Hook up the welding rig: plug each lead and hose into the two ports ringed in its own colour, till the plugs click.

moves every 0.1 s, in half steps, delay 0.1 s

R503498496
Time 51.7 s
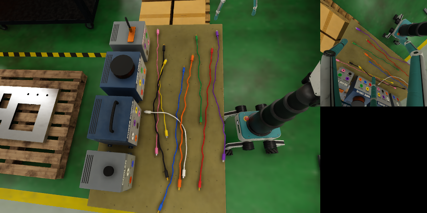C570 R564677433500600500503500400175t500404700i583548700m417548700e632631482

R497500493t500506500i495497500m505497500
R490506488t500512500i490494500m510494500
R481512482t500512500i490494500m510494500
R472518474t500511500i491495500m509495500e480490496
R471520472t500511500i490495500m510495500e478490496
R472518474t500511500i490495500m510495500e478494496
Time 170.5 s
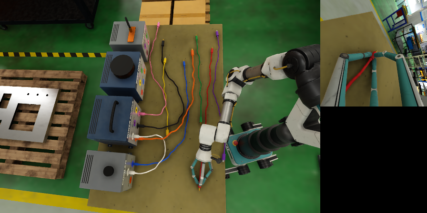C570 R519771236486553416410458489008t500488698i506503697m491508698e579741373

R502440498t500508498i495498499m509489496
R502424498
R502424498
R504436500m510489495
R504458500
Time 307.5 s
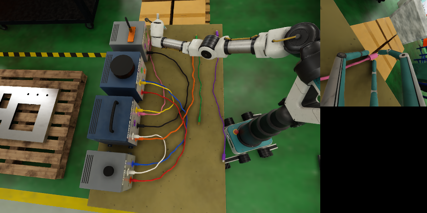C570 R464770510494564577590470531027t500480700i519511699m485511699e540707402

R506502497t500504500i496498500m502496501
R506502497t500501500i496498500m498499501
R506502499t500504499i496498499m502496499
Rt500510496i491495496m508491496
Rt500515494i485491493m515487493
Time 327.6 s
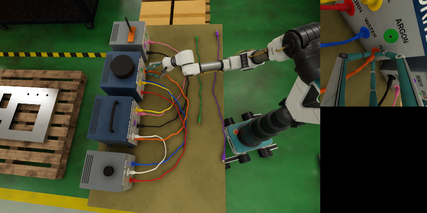C570 R449761405418557510482458589014t500485698i509504697m486505698e596743400

R502496500t499512496i493495497m514491494
Rt500499500i501500500m500500501
Rt500498500i501501500m499500500
R502498498t500498500i502501500m498500500
Rt500498500i503502500m498501499
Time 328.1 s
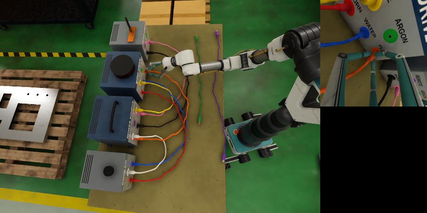C570 R449761406418557510482458589017t500482698i509504697m484507698e597743400

Rt500498500i503502500m498501500
Rt500498500m498501500
Ri503502500
R504498500500500502500t500499501i506504501m499502501
R504502500501500508500t500499501i506504502m499503501
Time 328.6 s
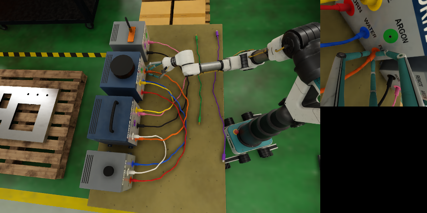C570 R449761405418557510482458589025t500479698i514507697m482508698e597743400

R506506499502500518500t500499501i505503502m499503501
R506514499503500530500t500499501m499502501
R508514499503500534500t500504501i496498501m504498501
R508512499503500530500t500510500i496498500m508495500
R508506499502500520500t500505500i495498500m505497500
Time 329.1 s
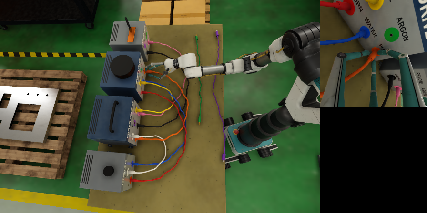C570 R449763406411544511488454588026t500481700i517509700m483510700e604747393

Rt500505500i495497500m505497500
Rt500499500
R502498500t500506498i495497498m506497498
R500496500t500514495i485492494m514492494
R498494500t500521492i477487489m522487489
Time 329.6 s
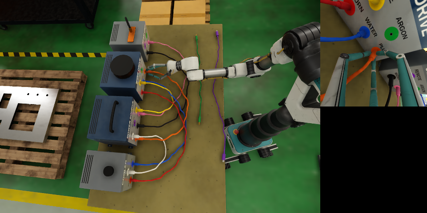C570 R449763406408538511491453588016t500484700i514507700m489506699e606748390

R494492501t500518493i480489491m518489491
R490492501i480488491m519489491
R484494502t500519493i479488490m520488490
R480494502t500521492i477486489m523487489
R476494502t500524491i474485488m527485487
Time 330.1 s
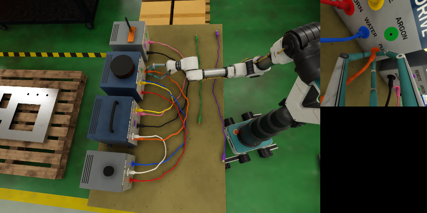C570 R449763406408538511491453588013t500486699i512507698m490505698e604748391

R476494502t500525490i473484487m528485486
R480494502
Ri472484487
hold
hold
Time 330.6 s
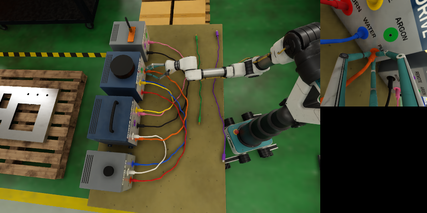C570 R447762406408538511491453588013t500486698i511506697m490504698e603747391

R486496501
R490496501
R496496500
R500496500t500519493i479488491m522488490
R502492500t500506498i493496497m508496497
R506486499t500499500i500500499m499500500e505496512
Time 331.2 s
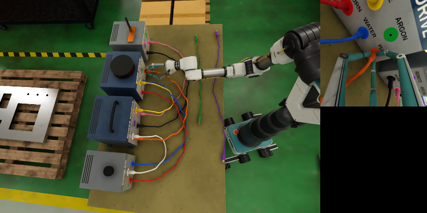C570 R448762406408538511491453588014t500485698i512507698m489505698e604747391

R514472497t500499500i501501500
R525454491500496500500t500499500i501501500m498501500
R544438481502488500500t500499499i502502500
R561434470502478496500t500498499i504502500m497503499
R574438454501468494500t500496500i505503501m495504500
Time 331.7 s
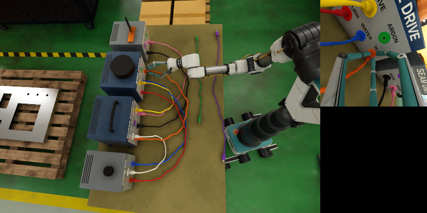C570 R455753403408539505485453587022t500480698i515509698m485507698e609745398

R583438441499458490500t500497501i505502502m495504501
R588440431499452490500i503502501e556402659
R591440427501450488500t500499501i502501501m498502501e548382662
R589444425503448488500
R589446425503448488500
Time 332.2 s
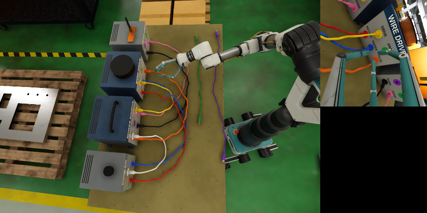C570 R472742388414546476454454576031t500478699i519511700m481511700e620727427

R589460425503448488500
R589472425503448490500
R587492425505448489500
R585510425505448489500
R585524423507448489500
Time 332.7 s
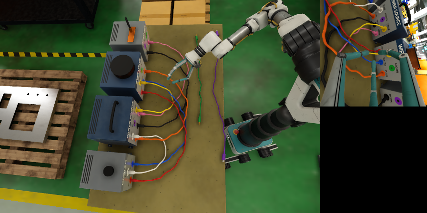C570 R491740372432553449427457553032t500478699i519511700m481511700e623699449

R585530423507450491500e469396547
R585534423507450491500e469434527
R585534425507450491500e477472512
R585534423509450493500e476492504
R585534421509448493500e462488506
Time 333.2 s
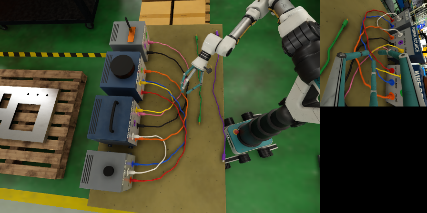C570 R508747357453559434412459526032t500478699i519511700m481511700e618687454

R585534421510448495500e443470510
R583534421510448495500
R581534424510450495500
R575532426510454495500
R562526439510462497500
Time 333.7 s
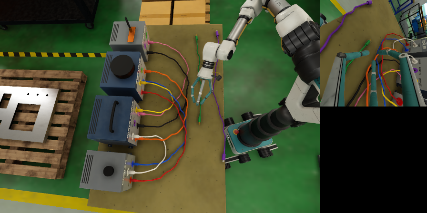C570 R526754341480564426408461491032t500478699i519511700m481511700e603680456

R546518457508472497500
R528510475
R515504486
hold
hold
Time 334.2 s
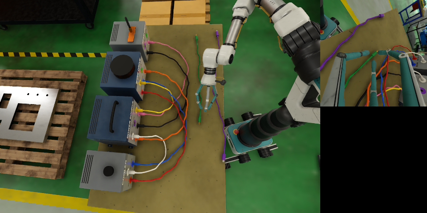C570 R533757336490567426410463479032t500478699i519511700m481511700e593675456

hold
hold
hold
R502500496
R501500494
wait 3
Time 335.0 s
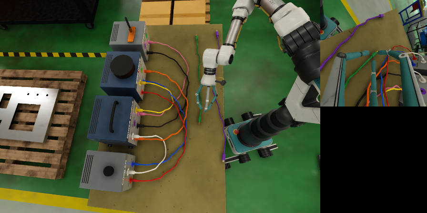C570 R533757336490567426410463479032t500478699i519511700m481511700e593675456

R495508486494500501500
R485518475488502503500
R472534461480504504500
R465544449474504505500
R469548451476502504500
R478546460482502504500
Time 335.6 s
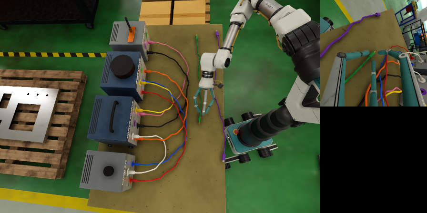C570 R527763329487557419410459485032t500478699i519511700m481511700e594690452

R489542473
R496538484t500503500i497499500m503498500
R501528492498500500500t500508500i495497500m504497500
R502522496t500505500m504497500
R502514498t500505500i496497500m505498500
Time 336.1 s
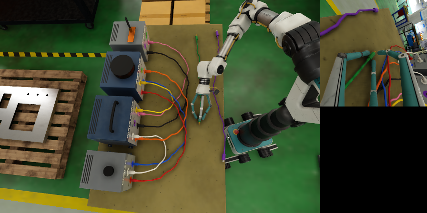C570 R525770325487553416410458488021t500484699i515509700m485509699e596700447

R504512498t500504500i496497500m504497500
Rt500502500i496498499m503497499
Rt500506498i489494496m509491496
Rt500510496i484491493m516486492
Rt500511496i485492493m516485492
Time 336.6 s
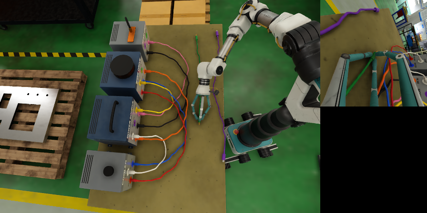C570 R526771325487552416410458488010t500490698i508505698m490510699e596701447

R500500498t500510496i487493494
R500494500
R500482500
R502464498
R502440498t500509497i493497497m512487494
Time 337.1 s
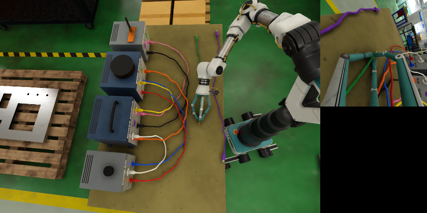C570 R525769325487553416410458488008t500489698i506503697m490509699e596699448

R504424498t500507498i496499499m509489495
R504424498
R504436496m510489495
R502458496i496499499
hold
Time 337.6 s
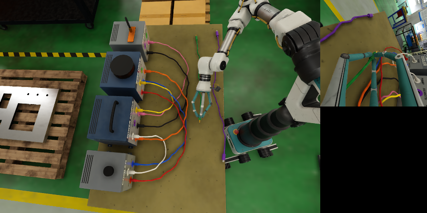C570 R525757325487553416410458488009t500488698i506504697m489508699e593689452

hold
hold
R504498496
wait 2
R494494505500506500500
R485490516500512500500
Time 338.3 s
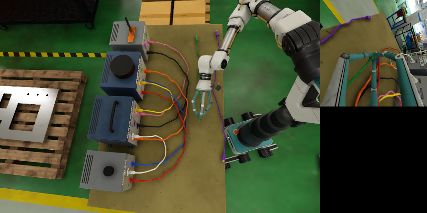C570 R525756325486553416410458488009t500488698i506504697m489508699e593689452

R471482535502524502500e516460517
R461476548502532502500e534464519
R452470559500540502500i497499499m511488494e563494512
R444466564500546500500e590534499
R441464570500550500500
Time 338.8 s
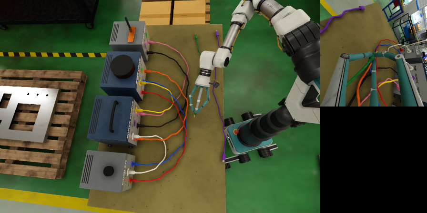C570 R517752334471553420410457505009t500488698i506504697m488508699e601686454

R437464573502550500500t499509497m512488494
R437466575502550502500t499508497i498499499m512489494
R437466573502550502500t499508497
R437466571500552502500t499508497i499499500
R437464571500552500500t499508497
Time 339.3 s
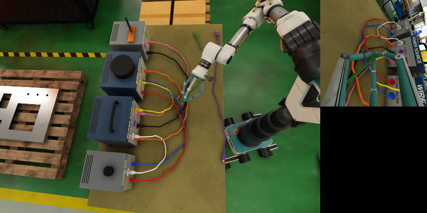C570 R502745350446554435416457535009t500488698i507504697m488507699e619704446

R435466569500552500500t499508497
R435466569502550500500
R433468569502550500500
R433470569502550502500
R432478567500550502500
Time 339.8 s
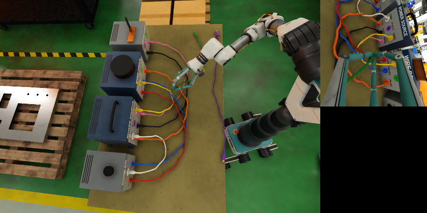C570 R486738368426554461436457564009t500488698i507504697m489507698e620721434

R434486567500550500500
R432498567500550500500
R432508567502550500500e449556433
R432518567502550500500
R432520565502548500500
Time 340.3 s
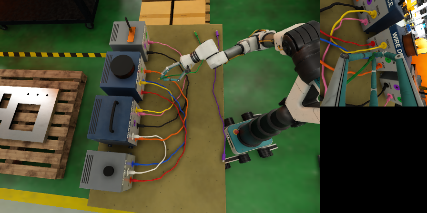C570 R471739384417554489461457582009t500488698i507504697m489507698e611733420

R432520559502544500500
R433520549502536500500
R437516534500526500500
R444512522
R457506510e461498492
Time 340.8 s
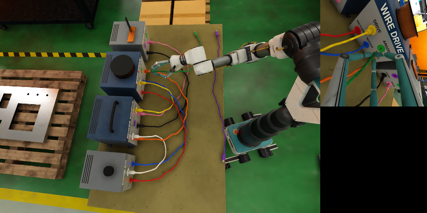C570 R458743395417555508481457588009t500488698i507504697m489507698e598740408

R470502505t499509497i499500500m512488494e472496501
R484500502e484496504
Re492498503
hold
hold
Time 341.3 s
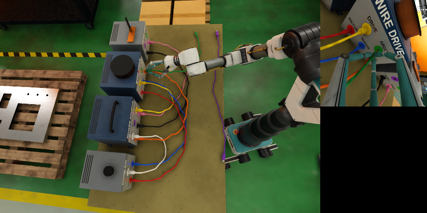C570 R453744396417555509482457589009t500488698i507504697m489507699e595739407

hold
hold
R504496500
R504494500
hold
hold
R502496500
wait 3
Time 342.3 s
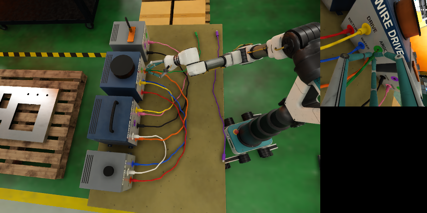C570 R453744397417555509482457589009t500488698i507504697m489507698e595739408

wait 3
R502498498
R500498498
R498498498
R496498498
R494498499
hold
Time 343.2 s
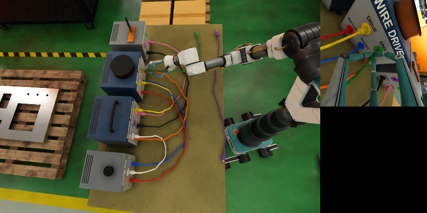C570 R452744397417555509482457589009t500488698i507504697m489507699e594739407

R498496498
hold
hold
hold
R502496498502502498500
R502498500502504496500
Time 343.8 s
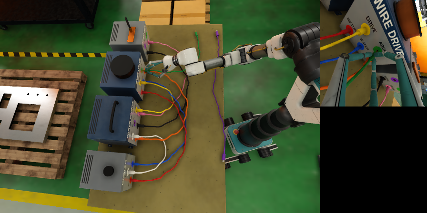C570 R451744397417555510482457589009t500488698i507504697m489507699e593739407

R502498500503504494500
R500498500501504492500
R496496498
R492496499501502494500
R490494497503504492500
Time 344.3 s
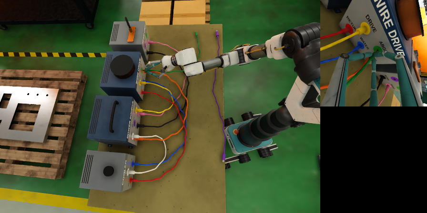C570 R450744397420559512482457588009t500488698i507504697m489507699e590739407

R488492497503506490500
R488490497503506490500
R484492498t499510497i498499500m514486493
R482494500t499512496i496498499m516486492
R482496502500500498500t499513495i495497498m519486491
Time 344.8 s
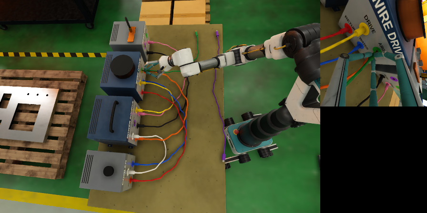C570 R449744397424563516482457588009t500487698i505503697m487505698e583737405

Rt499514496m519488492
Rt499513496i498498499m519490492
Rt499513496i500498500m520492492
Rt499513496
Rt499514496
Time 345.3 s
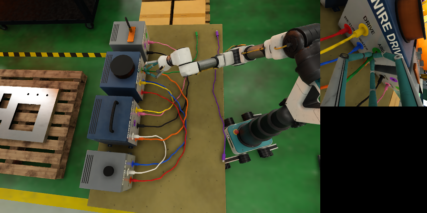C570 R448743397425564515482457588008t500487698i504502696m486504698e582737405

Rt499514496m521492493
Rt499514496
R488500501t499513496m521493493
R486500501t499513496
R482500502t499513495i500498500e492494505
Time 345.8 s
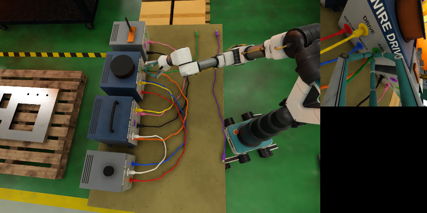C570 R448743397424564515482457588007t500488698i504502696m489507698e582737405

R480502502t500512496i491495496m517491494
R482500502i489497496m513487495
R490500499t500508498i489495495m509492496
Rt500509498i489495496m510493496
R502494496t500494503i504504503m496503503
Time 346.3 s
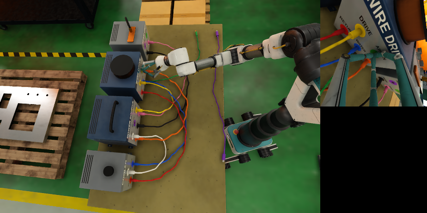C570 R445744398424563515482457588000t500494697i505501696m496503696e580736406

Rt500494503i506505503m493504503
Rm494503503
Ri505504502
Ri506503502
R506498497t500495500i510506502m496502500
R516498496t500490500i517510502m491505500
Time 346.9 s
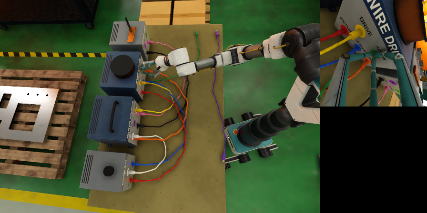C570 R445744397424563515482457588009t500488699i507504698m489506699e580736405

R530500495i519511502
R548502495i518510502
R561508490500496500500i513507502
R569518485498490498500i500499500
R568526479498484496500i493496499
